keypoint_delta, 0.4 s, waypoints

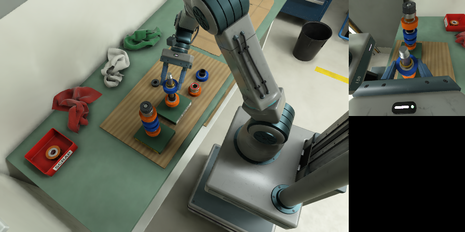R -53 698 526, -28 63 -72, -93 1 38, 56. Base. Camera 1693, -5 87 49, 100 6 0

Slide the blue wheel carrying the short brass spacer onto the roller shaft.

R501545500489501504508499497 B500500500
